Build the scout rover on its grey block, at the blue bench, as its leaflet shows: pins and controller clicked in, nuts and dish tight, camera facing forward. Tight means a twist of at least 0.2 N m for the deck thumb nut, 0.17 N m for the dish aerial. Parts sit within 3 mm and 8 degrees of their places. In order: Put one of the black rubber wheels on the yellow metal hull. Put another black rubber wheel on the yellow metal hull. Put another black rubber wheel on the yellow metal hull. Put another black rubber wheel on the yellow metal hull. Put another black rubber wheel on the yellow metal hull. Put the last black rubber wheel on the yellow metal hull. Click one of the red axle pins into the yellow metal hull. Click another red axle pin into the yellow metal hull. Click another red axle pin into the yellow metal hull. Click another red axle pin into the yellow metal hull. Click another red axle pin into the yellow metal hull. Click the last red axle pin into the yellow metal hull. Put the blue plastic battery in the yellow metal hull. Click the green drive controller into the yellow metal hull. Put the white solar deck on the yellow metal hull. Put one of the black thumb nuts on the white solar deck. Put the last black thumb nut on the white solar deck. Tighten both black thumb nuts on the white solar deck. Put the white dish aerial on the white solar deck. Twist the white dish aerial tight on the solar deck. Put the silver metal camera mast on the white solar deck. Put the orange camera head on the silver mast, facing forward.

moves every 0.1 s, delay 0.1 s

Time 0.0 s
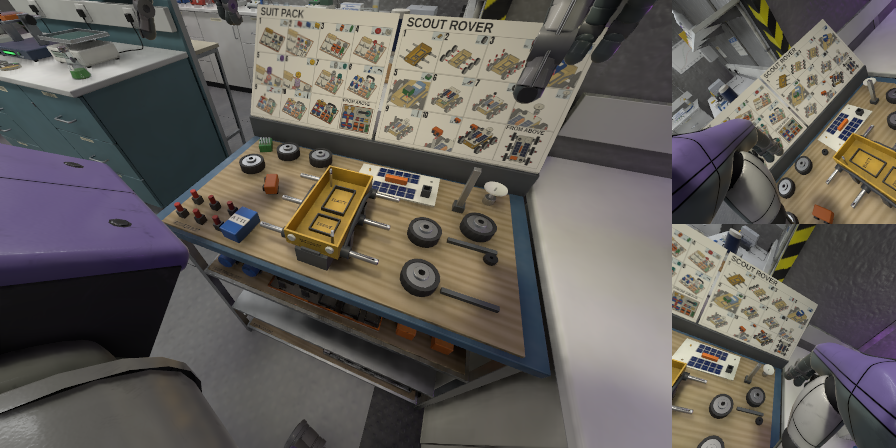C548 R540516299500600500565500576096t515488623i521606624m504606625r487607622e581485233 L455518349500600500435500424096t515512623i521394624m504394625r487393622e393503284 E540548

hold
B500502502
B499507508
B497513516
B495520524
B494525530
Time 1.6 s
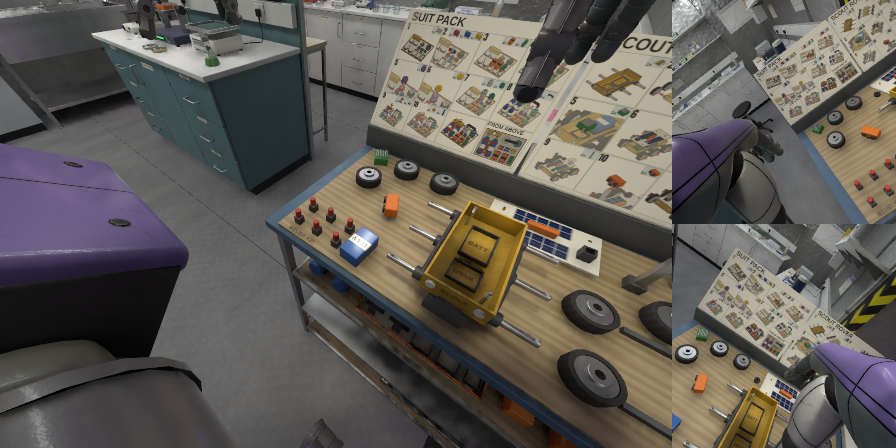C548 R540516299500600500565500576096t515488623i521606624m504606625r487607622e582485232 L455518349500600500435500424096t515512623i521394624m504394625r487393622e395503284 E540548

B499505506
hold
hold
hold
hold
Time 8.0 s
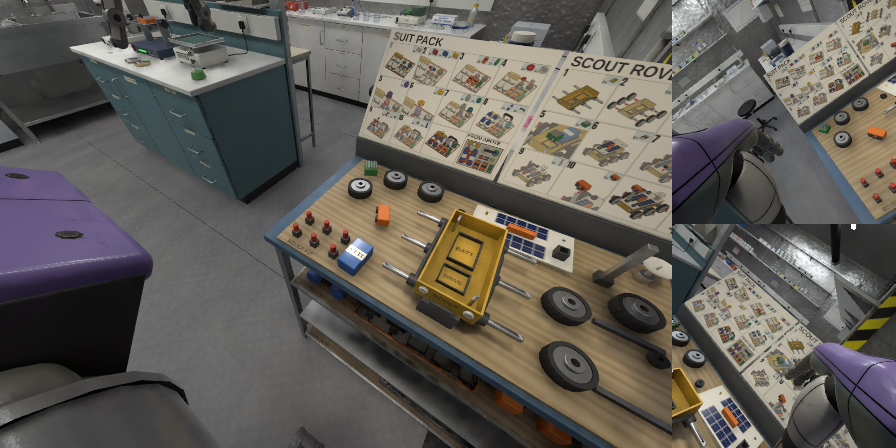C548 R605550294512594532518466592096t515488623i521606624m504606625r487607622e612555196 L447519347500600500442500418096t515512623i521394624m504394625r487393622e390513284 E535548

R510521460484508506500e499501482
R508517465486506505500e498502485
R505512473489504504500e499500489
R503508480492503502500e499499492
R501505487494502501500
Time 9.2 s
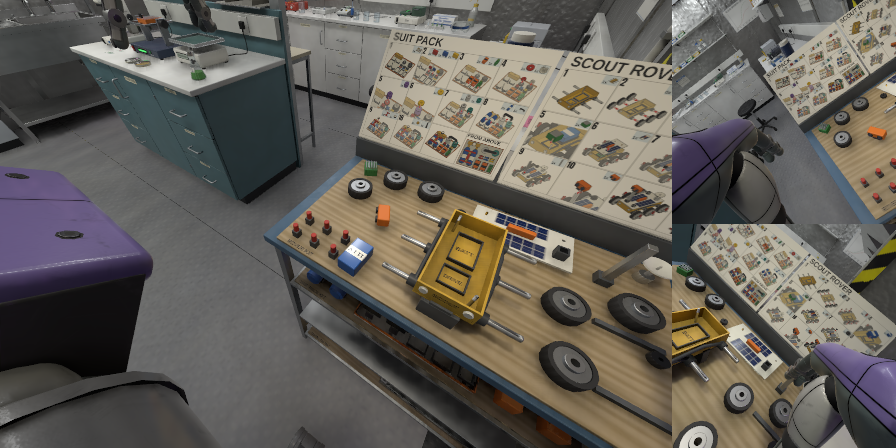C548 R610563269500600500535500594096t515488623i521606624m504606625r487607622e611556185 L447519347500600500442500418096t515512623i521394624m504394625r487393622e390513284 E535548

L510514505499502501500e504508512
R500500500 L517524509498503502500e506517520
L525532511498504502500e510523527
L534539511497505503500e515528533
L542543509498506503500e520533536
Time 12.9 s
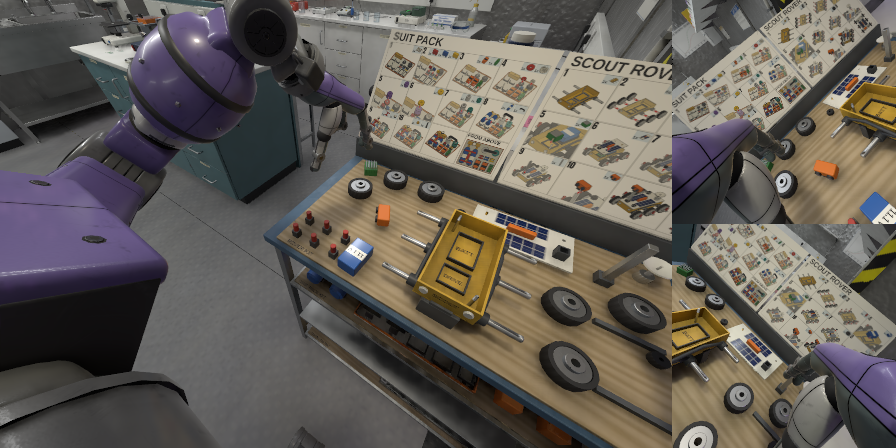C548 R610562269500600500534500594096t515488623i523606624m506606625r490541569e611556185 L504562344500600500423500436096t515512623i524395624m506394625r490460566e423555318 E535548

E479498
E449495
E415492
E393490
E390490
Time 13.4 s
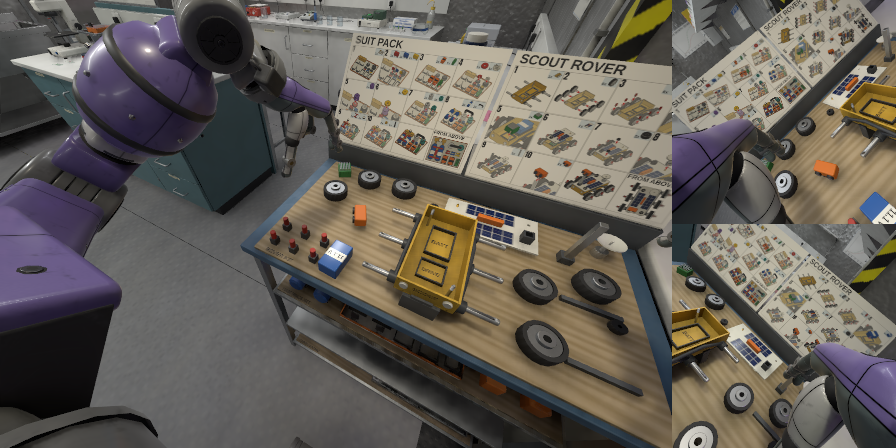C547 R602563286500600500519500598096t515488623i523606624m506606625r490540566e616556203 L485563343500600500435500424096t515512623i524395624m506394625r490460566e410556304 E526547

E408492
E441495
hold
hold
hold
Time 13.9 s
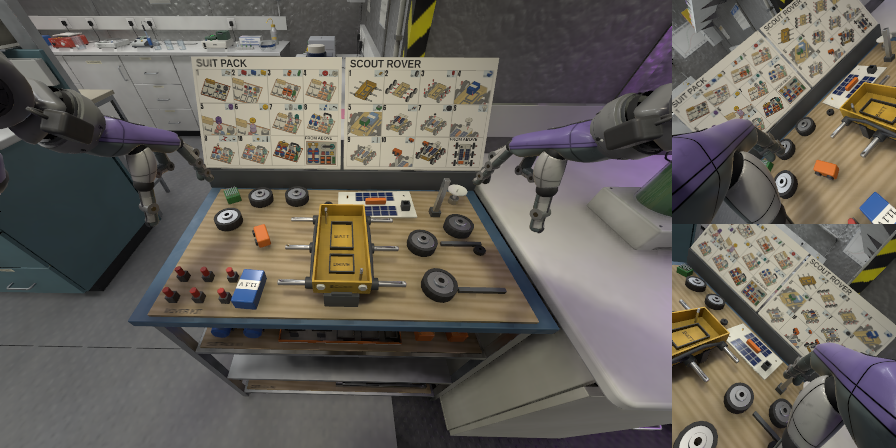C545 R568564323500600500475500597096t515488623i523606624m506606625r490540566e616557254 L438564325500600500473500404096t515512623i524395624m506394625r490460566e386556258 E501545

hold
hold
hold
R497506504500500497500t500503501i501495501m500497500
R493514508501500494500t500505501m500495500
R489521512503500491500m500495500 L500500500
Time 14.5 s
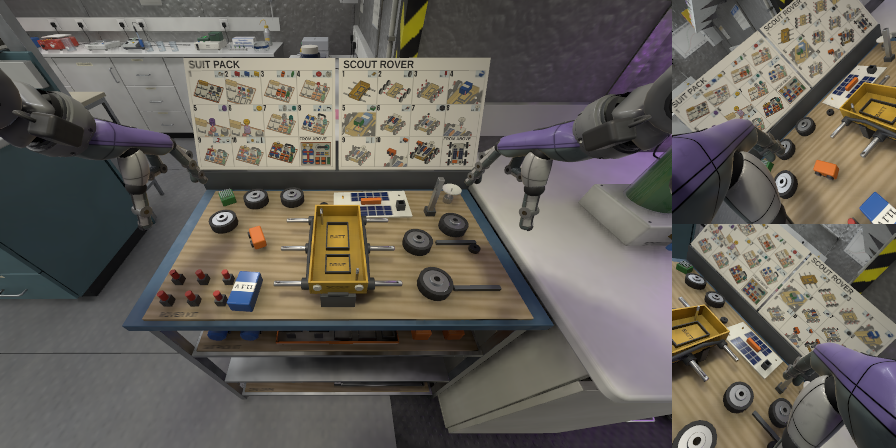C544 R566565325503600500474500597096t515489623i524603625m506605625r490540566e615557256 L436564325500600500474500404096t515512623i524395624m506394625r490460566e386556257 E500545

R487527515504500488500t500506502i500496501
R485532519504501486500t500501500i499500500
R482536521504501484500
R481539522505500483500i500501500
R481540522505499482500
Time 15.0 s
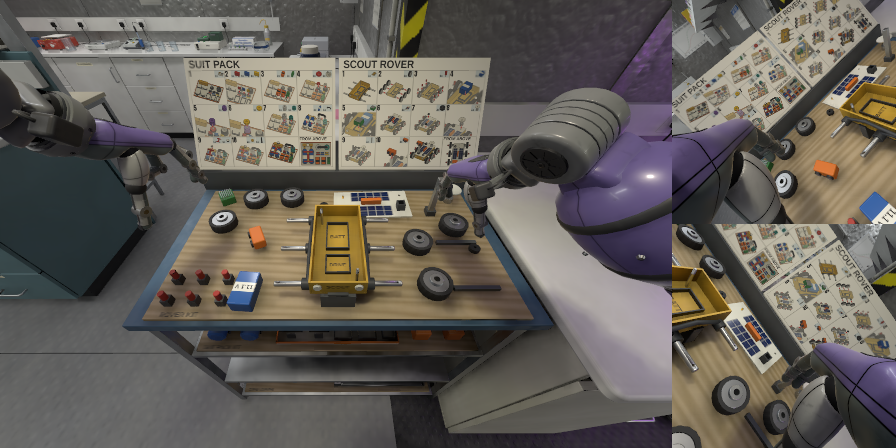C544 R559581334527596506475501597092t515494624i523600625m506601625r490540566e607564264 L436563325500600500474500404096t515512623i524395624m506394625r490460566e386556257 E500545

R482539522505500483500
R482538521505500484500
R486536517504500486500
R490533512503500490500
R495527506502499495500
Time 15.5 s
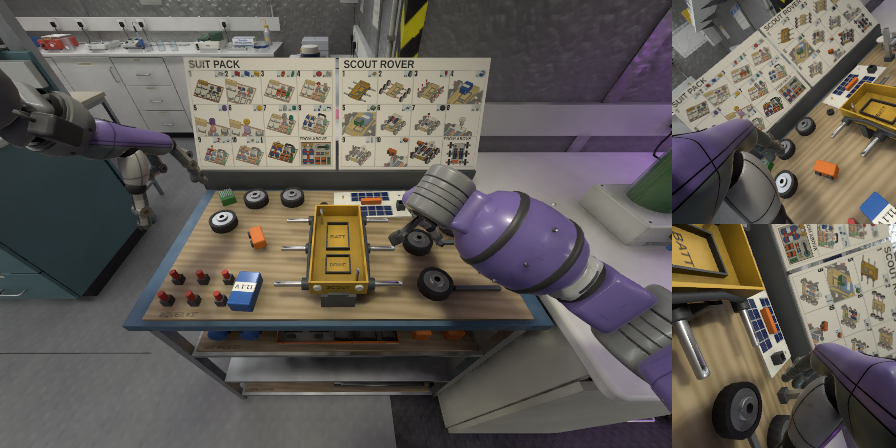C544 R552599345551585512475501597092t515493624i524600626m506601625r490540566e593574273 L436564325500600500474500404096t515512623i524395624m506394625r490460566e386556257 E500545

R498520503501499498500
R500511501
hold
hold
hold
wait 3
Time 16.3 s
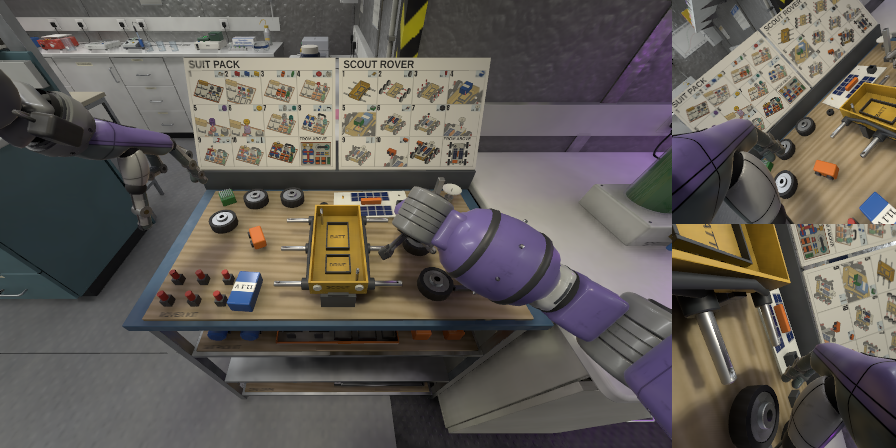C544 R551608346555582514475500597092t515493624i524600626m506601625r490540566e590577272 L436564325500600500474500404096t515512623i524395624m506394625r490460566e386556257 E500545

R501500500
hold
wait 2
R499509499t500507500i500496500m500494500
R499518499501500500500t500512500i500490500m500489500
R499520499t500512500i500490499m500488500
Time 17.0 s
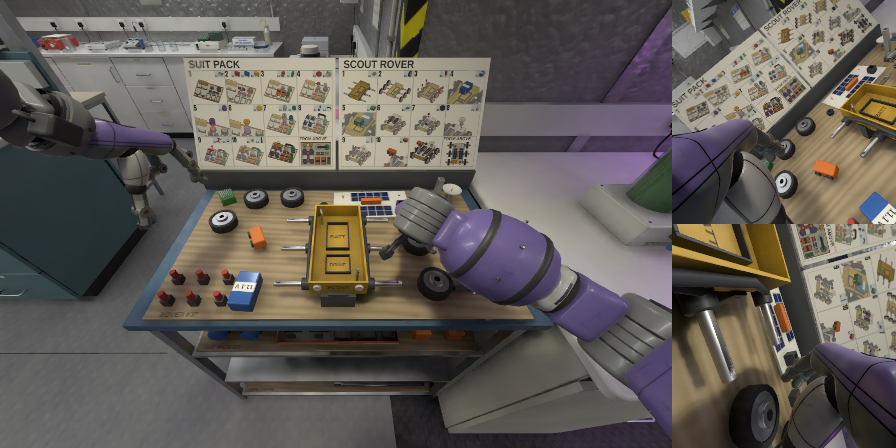C544 R551609346555582514475500597090t515495624i524599626m506600625r490540566e591578272 L436563325500600500474500404096t515512623i524395624m506394625r490460566e386556257 E500545

R499515500t500506500i500491499m500489500e499502498
R499508500t500505500i500497500m500495500
Rm501500500
Rt501518499i500493500m500494499r500500499
Rt502532495i499484499m500486497r500500497
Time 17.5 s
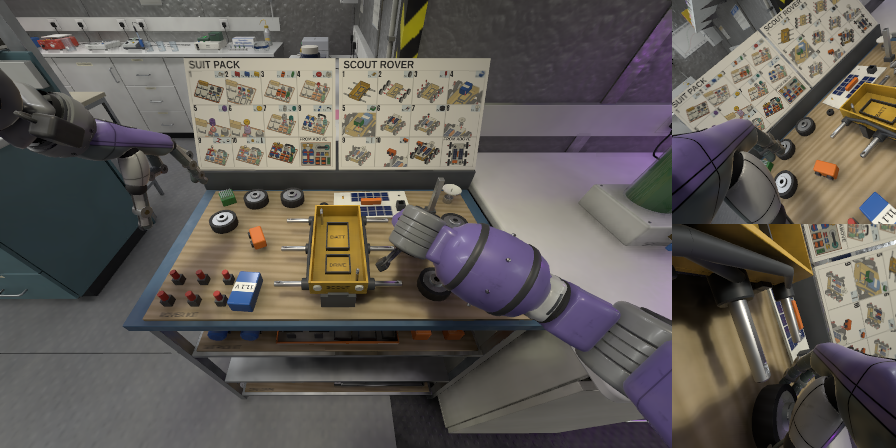C544 R550615346555582515475499597067t515506624i524588626m506588625r490540566e590579271 L437564325500600500474500404096t515512623i524395624m506394625r490460566e386557257 E500545

Rt504544490i498478498m500479496
Rt503538492i498481498m500481496r500500497
Rt503533494i499483498m500484497r500500497
Rt502526496i499487499m500488498
R500499501t502517499i499492500m500492500r500500497
R500493501500500501500t501512499i499494500m500494500r500500497
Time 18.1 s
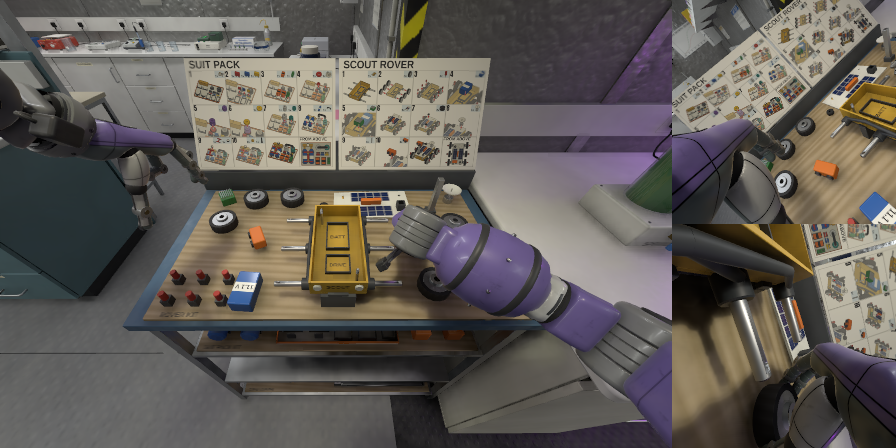C544 R550615346555582515475499597063t515509624i524586625m506587625r490540561e590579270 L436564325500600500474500404096t515512623i524395624m506394625r490460566e386557257 E500545

R500486501499501503500t501509500i499495500m500496500
R500485502498502507500t500507500i499496500m500496500r500501498
R499487504497503511500t500509500i499495500m500495499
R499491505496504514500t500515499i499493500m500493499r499502500
R499492505496505516500t501523497i499489499m500489498r499501500
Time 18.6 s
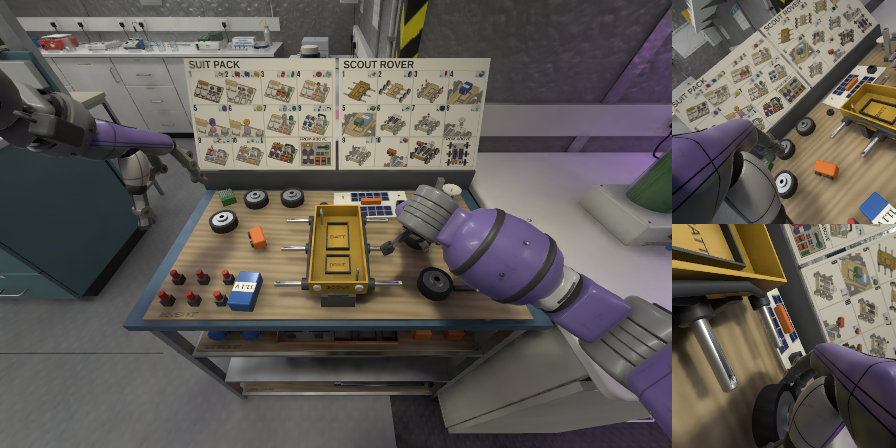C544 R550610347545589510478500598064t516507625i524587625m506587625r490541557e591578271 L436564325500600500474500404096t515512623i524395624m506394625r490460566e386556257 E500545

R499494505496505517500t501528496i499486499m500487498r500501499
R499495506496505518500
R499496506496505518500t501523497i499488499m500488498
R498496505496505518500t501519498i499490500m500491499r500501499
R499497505495504517500t500516499i499492500m500492499
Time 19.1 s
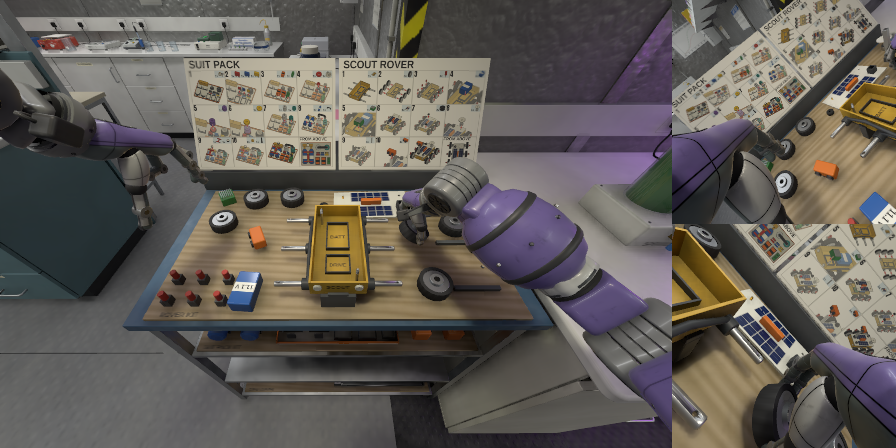C544 R548608350515599500487502599063t516509624i524586625m506586625r490543557e592577271 L436564325500600500474500404096t515512623i524395624m506394625r490460566e386557257 E500545

R499497505495505518500t500513499i500494500m500494499
R499497505496505517500t500512499
R499497505496505517500e503500498
R499497505496505517500t500514499i499493500m500492499
R499497505496505518500t500516499i499492500
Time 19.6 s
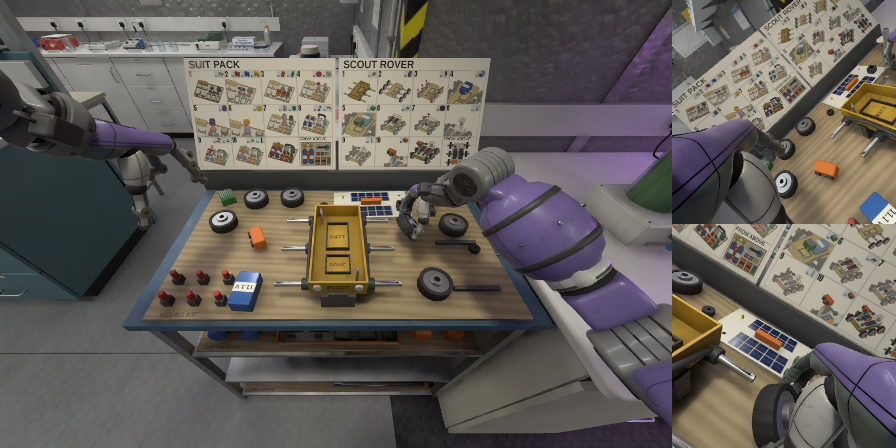C544 R546606352483598492494507600064t516508624i524586625m506587625r490543556e593578270 L436564325500600500474500404096t515512623i524395624m506394625r490460566e386556257 E500545

R499498505496505518500
R499498505496505518500t501516499
R499498505495505518500
R499499505495505518500
R498500505496505517500
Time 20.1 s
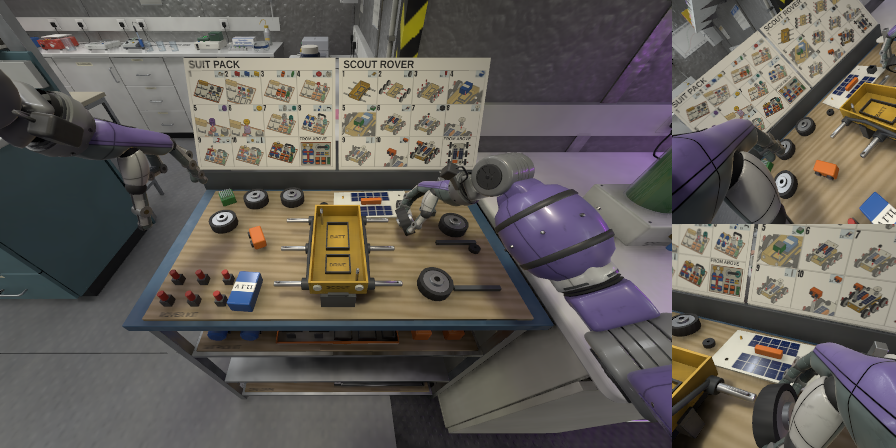C544 R544604355451586487500514599063t515508624i524586625m506587625r490543556e592580268 L436564325500600500474500404096t515512623i524395624m506394625r490460566e386556257 E500545

R498500504496505517500
R498501504496505517500
R498502504496504516500
R497504504496504515500
R497505503497504513500
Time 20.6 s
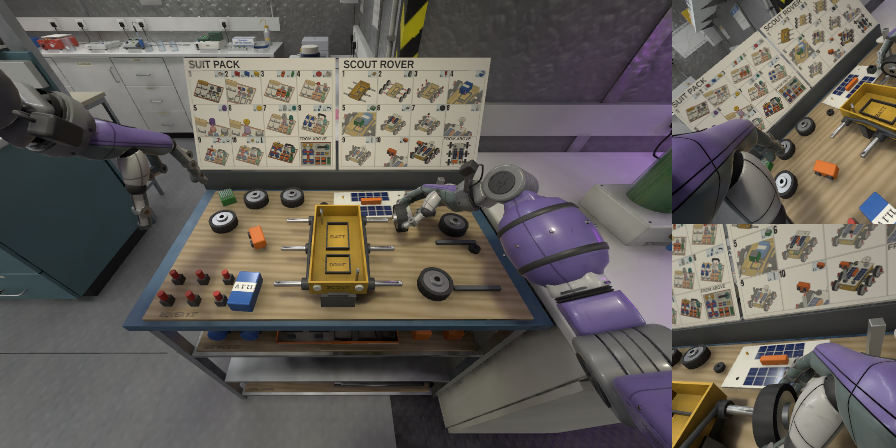C544 R542604357426566487502522597063t515508624i524586625m506587625r490543556e589583267 L436564325500600500474500404096t515512623i524395624m506394625r490460566e386556257 E500545

R497509502498503509500
R498509501499501505500
R498507500
hold
R500500500
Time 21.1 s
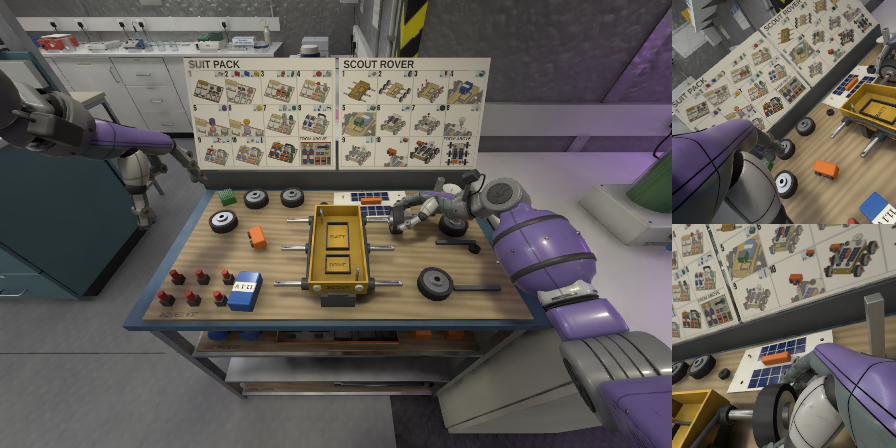C544 R540607358418556487502525597063t515508624i524586625m506587625r490543556e586586266 L436564325500600500474500404096t515512623i524395624m506394625r490460566e386556257 E500545

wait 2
R501501501500501501500
R500502501
R498501500
R495500500
R494500500t503516499
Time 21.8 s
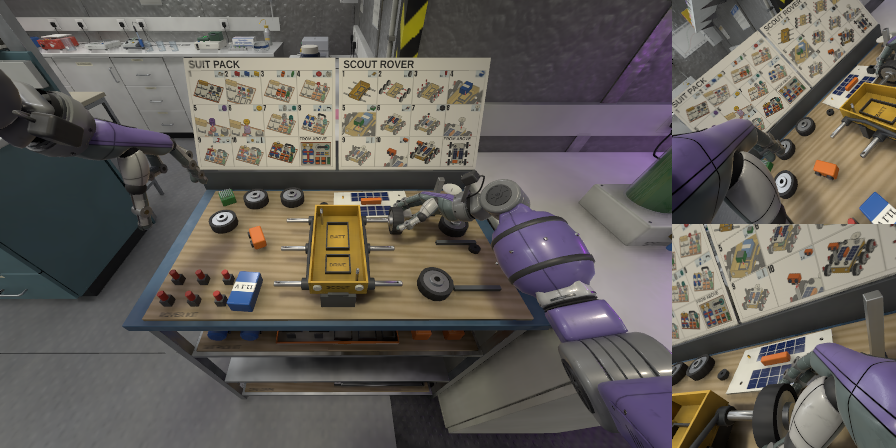C544 R540608358418556488503525597063t515508624i524586625m506587625r490543556e586587266 L436564325500600500474500404096t515512623i524395624m506394625r490460566e386556257 E500545

R494500500
R494500500
R494500500
R494500500
R494500500
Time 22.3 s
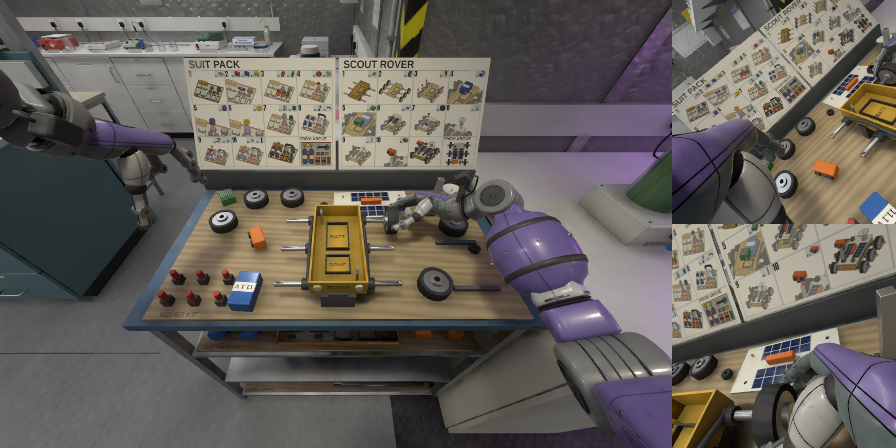C544 R537608358418556488503525597063t517508624i524586625m506586625r490543556e585587266 L436564325500600500474500404096t515512623i524395624m506394625r490460566e386556257 E500545

R493500500t501516499
R492499500
R500500500
hold
hold
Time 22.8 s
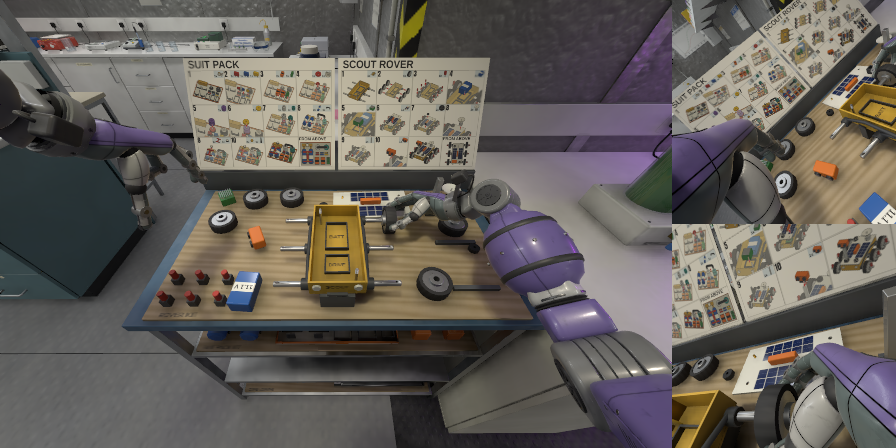C544 R536608358418556488503525597063t515508624i524586625m506587625r490543556e584587267 L436564325500600500474500404096t515512623i524395624m506394625r490460566e385556257 E500545

hold
hold
hold
hold
R499500499502500500500
R497499499503500500500
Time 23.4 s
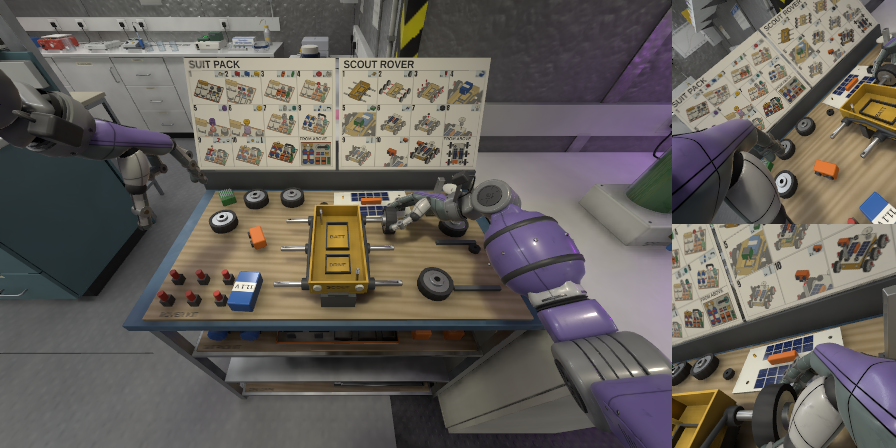C544 R536608358418556488503525597063t516508624i524586625m506587625r490543556e584587267 L436564325500600500474500404096t515512623i524395624m506394625r490460566e386556257 E500545

R496499499504500500500
R495499499505500500500
R496500499505500500500
R496500499505500501500
R495499500502500501500
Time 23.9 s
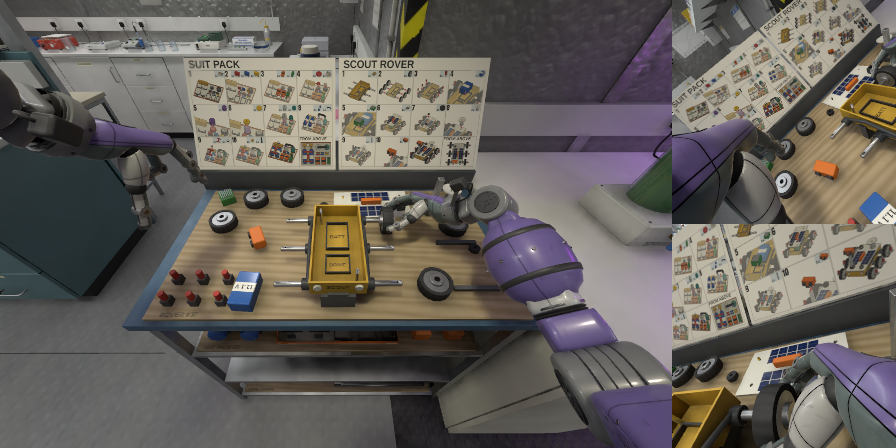C544 R534608358418557492503518598063t516508624i524586625m506587625r490543556e584589264 L436564325500600500474500404096t515512623i524395624m506394625r490460566e386556257 E500545

R495499500
R494500500498500500500
R494500500498500500500
R494500500498500500500
R495499500498500500500
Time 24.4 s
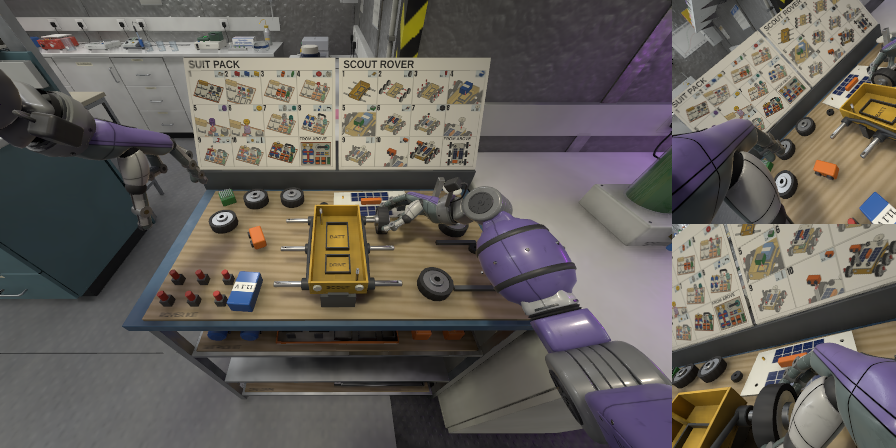C544 R531608358418556492503518598063t516508624i524586625m506587625r490543556e583590264 L436564325500600500474500404096t515512623i524395624m506394625r490460566e386556257 E500545

R494499500498500500500
R494500500498500500500
R494500500498500500500
R494500500498500500500
R494500500498500500500
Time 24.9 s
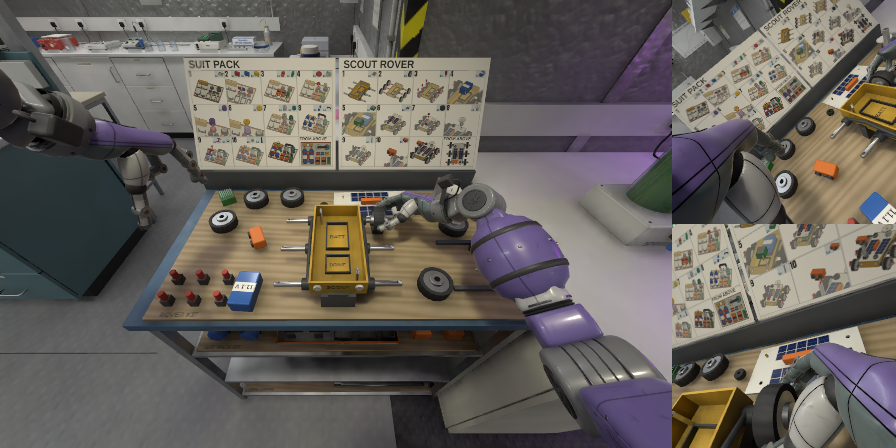C544 R529608358418556490503521598063t516508624i524586625m506587625r490543556e582590266 L436564325500600500474500404096t515512623i524395624m506394625r490460566e386556257 E500545

R495499500498500500500t500516499m500491499
R495499500498500500500
R494500500498500500500
hold
hold
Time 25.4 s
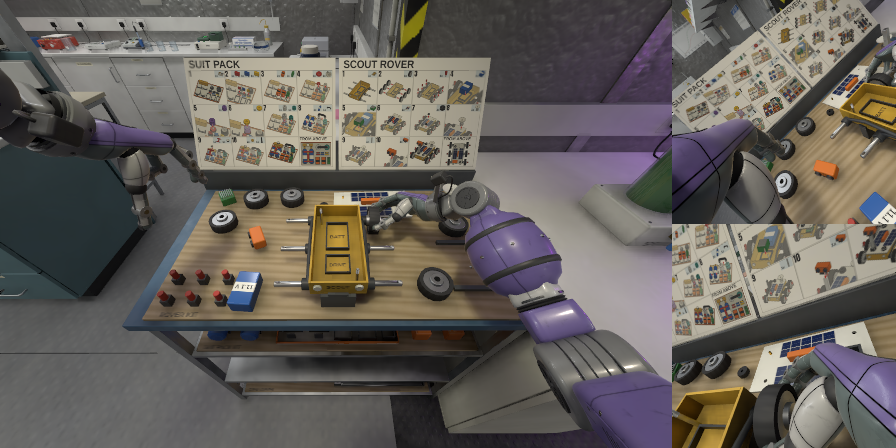C544 R526608358418555488503525597063t514508624i524586625m506587625r490543556e580589267 L436564325500600500474500404096t515512623i524395624m506394625r490460566e386556257 E500545

hold
Rt502513499i499493500m500493499 L499506506500499503500t500498501i500505501m500502500
R499500500499500500500t501505500i500498500m500497500 L498512512501498507500t500495501m500505500
R499500500t500499500i500501500m500501500 L497518518502497510500t500496501
R500499500t500499500 L496523523502496513500t500496501i500501500m500501500
R502498500t500498500i500502500m500502500 L495528528502495516500t500499500m500502500
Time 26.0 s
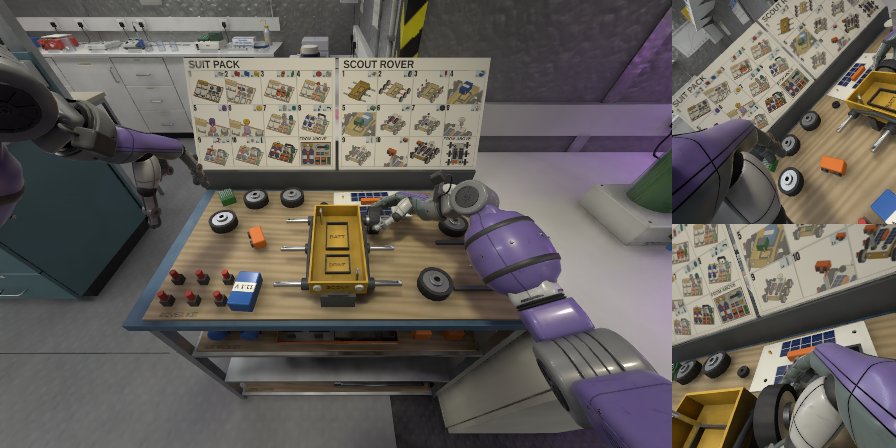C544 R526608358418555487503526597064t514508624i524587625m506587625r490543556e580589268 L436567328494600501475499403096t515509624i524399625m506397625r490460566e388558260 E500545

R506496501t500498500i500502500m500502500 L494532531502494518500t500499500
R511493502t501494500i500505500m500505500r500499501 L494533532503494518500
R515490502t501495500i500504500r500498505 L495533533503494518500
R519487501i500502500m500502500r500497507 L495533533503495519500
R520485499r500498507 L495533533503495519500
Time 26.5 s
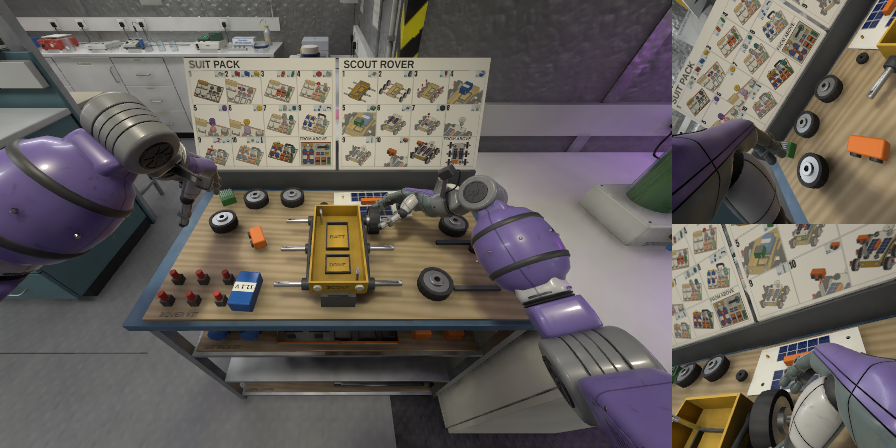C544 R530605359418555487503526596075t514502624i524592625m506593625r490542557e582588268 L431584345462592502487497401092t515507624i524400625m506400625r490460566e398564270 E500545

R521482494501499500500m500499500r500499505 L494534533503494519500
R520482490r500500503 L494534532503495518500
R517484489r500500502 L495534528503496516500
R512488492500500500500 L496533521503497512500
R506493496 L497528513502498507500
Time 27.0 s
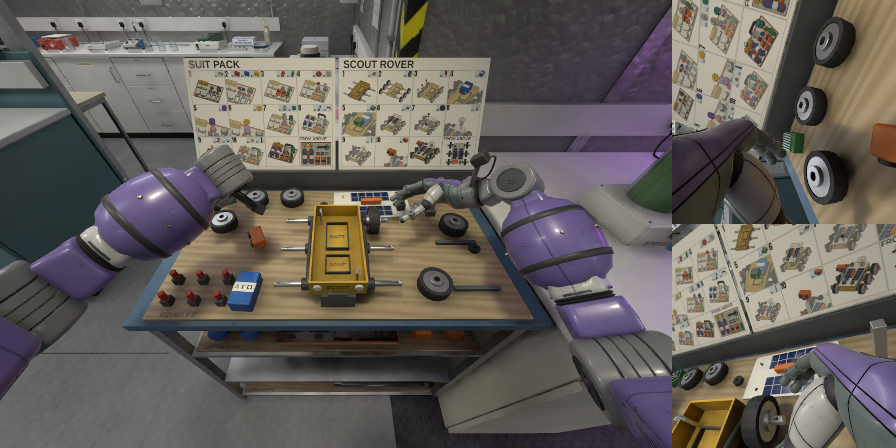C544 R540596355418556488502525597077t515501624i524592625m506593625r490540565e589585266 L427601362434575500498498400092t515507624i524400625m506400625r490460566e412569279 E500545

L499522506501499503500
L499512502
L500505500
hold
hold
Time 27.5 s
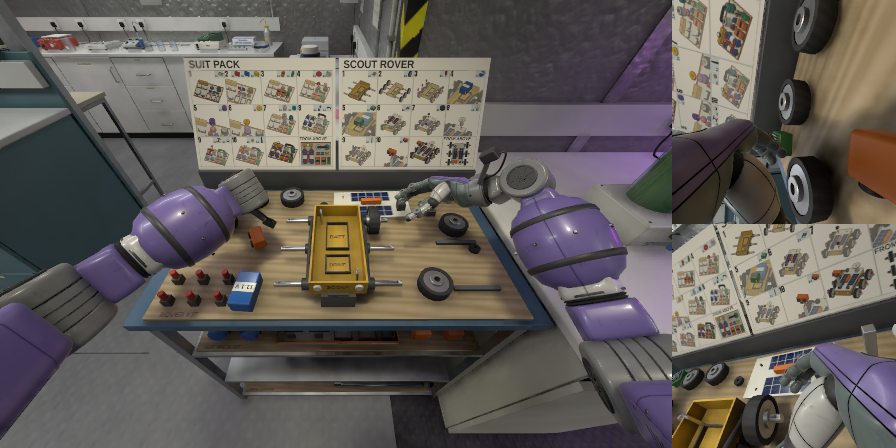C544 R542594354418555488502525597077t515501624i524592625m506593625r490540566e590584265 L426610365429571500500500400092t515507624i524400625m506400625r490460566e416573280 E500545

L500506500t500496500i500503500m500503500
L500512500501501501500t500491500i500509500m500508500e500502499
L500515499t500487500i500512500m500512500
L500512500t500488500i500512500m500512500
L501508500t500494500i500502500m500503500
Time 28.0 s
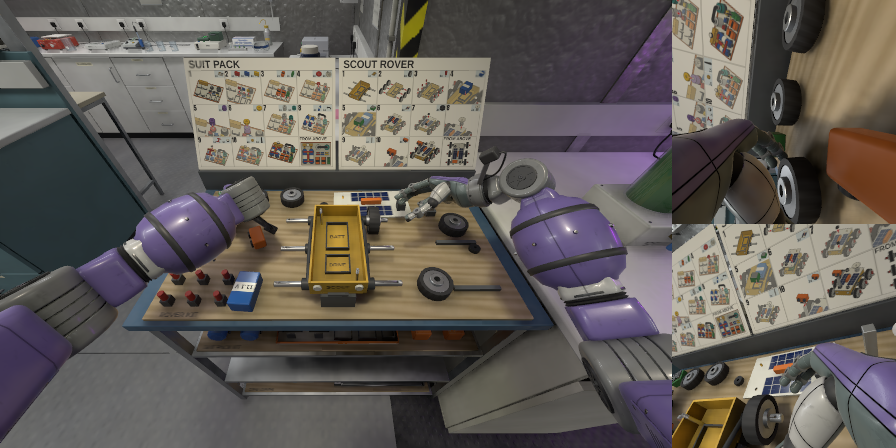C544 R541595354418555488502525597077t515501624i524592625m506593625r490540566e590584265 L427613365429570501499500400080t515500624i524406625m506405625r490460566e416574280 E500545

R501500499 Lt500483499i499508500m500507499r500500498
Lt503467496i499516500m500514498r500500497
R500500500 Lt504458491i499522498m500520496
Lt504462493i499520499m500518497r500500497
Lt504463492i498521498m500519496r500500497
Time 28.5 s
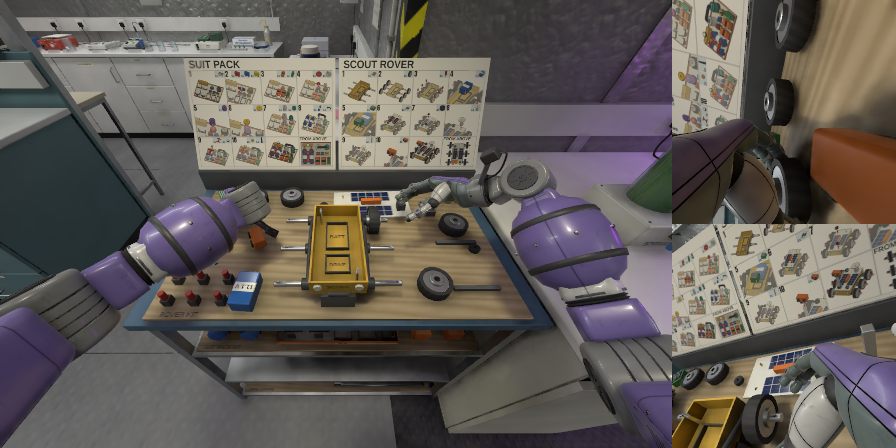C544 R542594354418555488502525597077t515501624i524592625m506593625r490540566e590584265 L427616365429570501499501400063t514491625i524413626m506413625r490460563e417574280 E500545

Lt503468494i498518498m500516497
L499501500t503473496i499515499m500513498r500499497
L499499500t502481498i499511500m500509499
L500492501500500499500t502487499i499507500m500506499r500499497
L501483503500499498500t502491500i499506500m500505500r500499497
L505476509500499495500t500492500m500504500
L509476515499499490500t500487500i500508500m500506500r500499499
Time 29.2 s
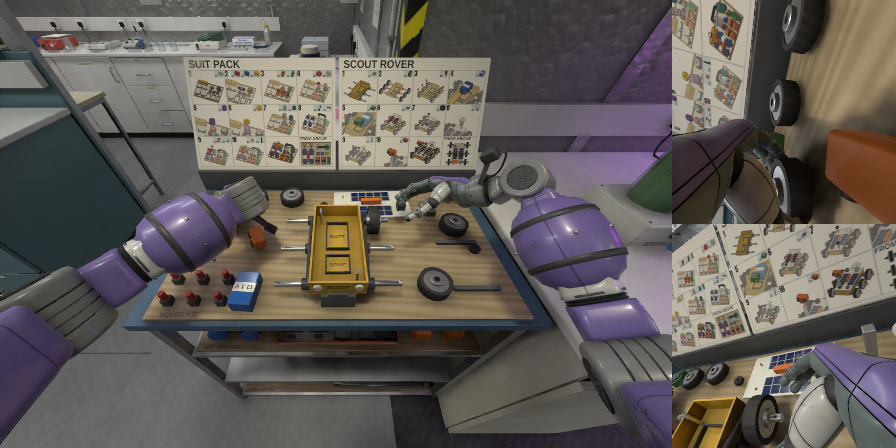C544 R542595354418555488502525597077t515501624i524592625m506593625r490540566e590584265 L427614366430571501499500400064t516492625i524413625m506413625r490458558e417573280 E500545

L512479516498498486500t500478498i499512500m500509499
L513485513498498483500t501467494i499517499m500515497
L513489508498498482500t502464493i498519499m500516497
L512493504498497482500t502465493
L512495502498497481500t501469495i499517499m500515498
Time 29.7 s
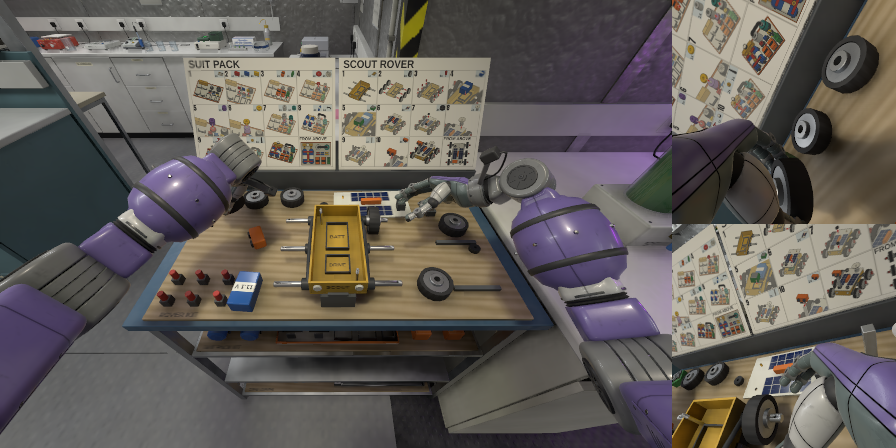C544 R542594354418555488502525597077t515501624i524592625m506593625r490540566e590584265 L433604372450587496502497400063t516491625i524413626m506414625r490457556e420568285 E500545

L512496501498498481500t501474496i499514499m500512498r500499499e498497500
L512497499498498481500t500480497i499512499m500510498e497498499
L511498499498497482500t500485499i499509500m500507499e498500499
L510500498498497482500t500487499i499507500m500506499
L510499498498498482500t500489500i499506500m500504500
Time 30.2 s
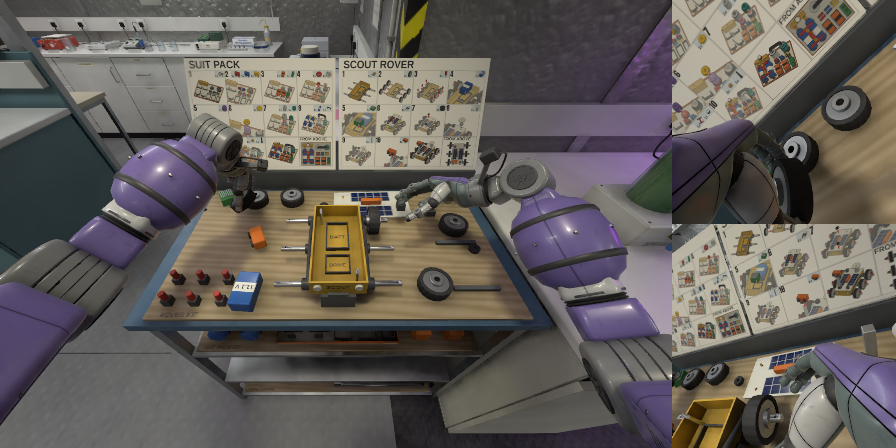C544 R542595354418555488502525597077t515501624i524592625m506593625r490540566e590584265 L441603372482598491505491401064t515492624i524413625m506414625r490456556e420568285 E500545

L510499498498498482500t501487500
L511500497498497482500t501481499i499509500m500508499
L511500496498497482500t502473496i499514499m500512498r500501501
L511500496498498482500t502466494i499518499m500516497
L511501496498498481500
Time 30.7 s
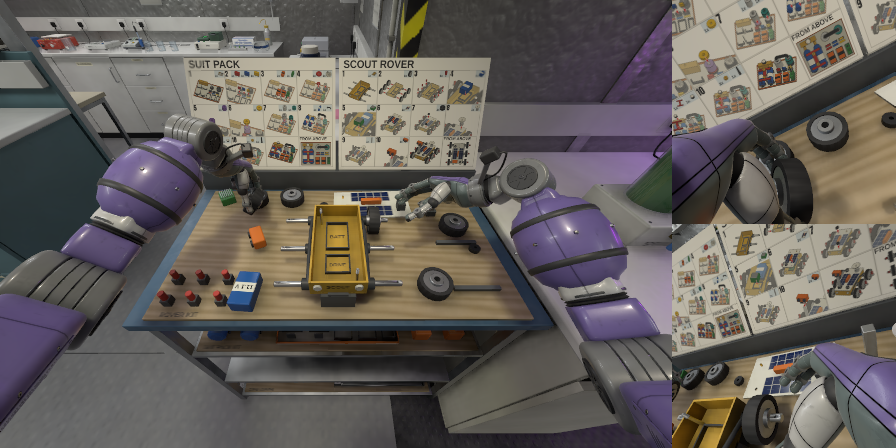C544 R542594354418555488502525597077t515501624i524592625m506593625r490540566e590584265 L448602370516598487506486401064t515492625i524413626m506413625r490457556e419570284 E500545

L511501495498497481500t502469495i498517499
L511501494498497482500t502473496i498515499m500513498r500499499
L512501492498498482500t502477497i499512499m500511498
L513502489498498482500t501481498i499511500m500509499
L513502486498498483500t501483499i499510500m500508499
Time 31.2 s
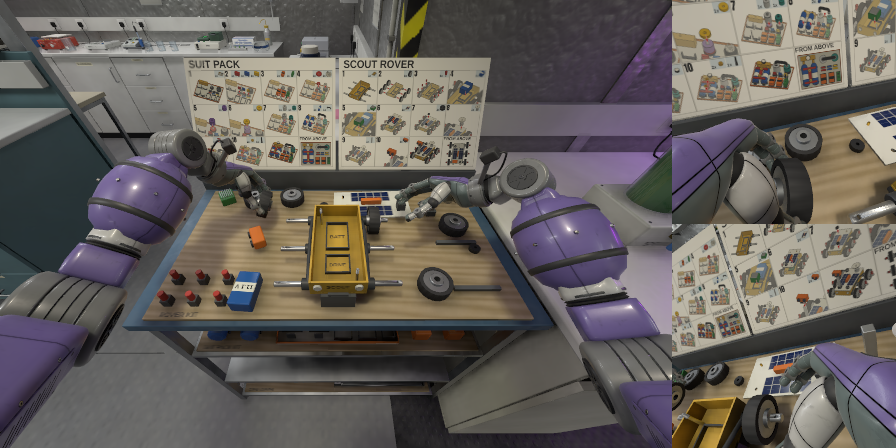C544 R542594354418555488502525597077t515501624i524592625m506593625r490540566e590584265 L455602367548586485504480402063t515491625i524413626m506413625r490457556e419576280 E500545

L513504481498498484500t501484499i499509500
L512507478498498487500t501485499
L509512483498499491500t502477497i499512499m500511498
L506514491t502472496i499515499m500513498
L503510497500500498500t502471496
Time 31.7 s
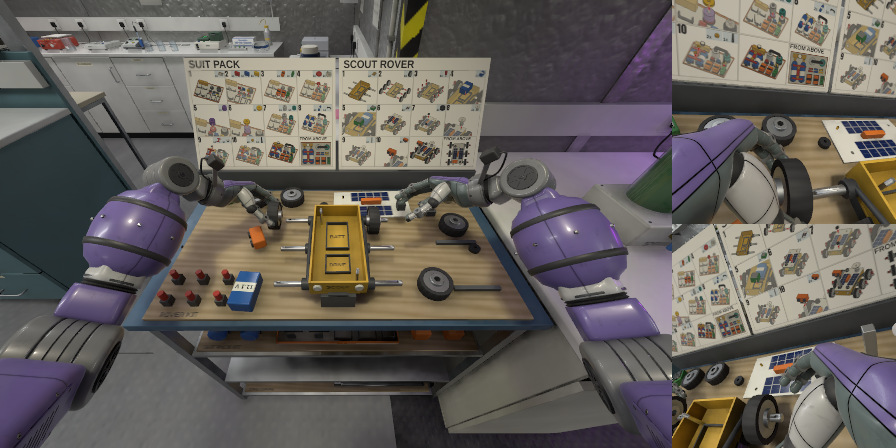C544 R542594354418555488502525597077t515501624i524592625m506593625r490540566e590584265 L462605358569571484502476403064t515492625i524413626m506414625r490456555e418585271 E500545

Lt502473496
L500500500t502475496i499513499m500512498
Lt502476497m500511498
Lt502478498i499512500m500510499
L501501501499500498500t502482499i499510500m500509499
